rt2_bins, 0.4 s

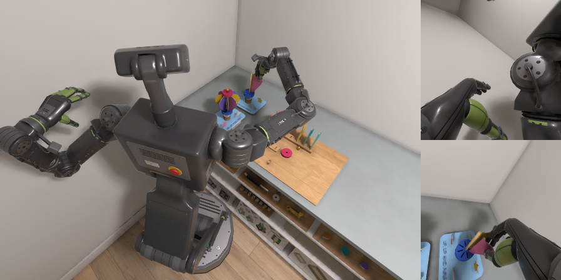R 639 -188 180, -3 13 -99, 91 42 3, 10, tips 15 34 124, 24 60 125, 6 60 125, -9 40 66, -21 39 59. L 10 344 373, 69 14 -71, -73 17 -66, 96, tips 15 12 123, 21 -106 124, 4 -106 125, -13 -107 122, -28 -104 102. Base. Camera -345 -292 879, 57 23 -79, 33 -94 -4

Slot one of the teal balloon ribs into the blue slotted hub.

0 126 121 153 128 128 131 228 128 128 128 128 128 128 128 128 128 128 128 128 128 128 128 128 128 128 128 128 128 0 128 128 128 128 128 128 128 128 128 128 128 128 128 128 128 128 128 128
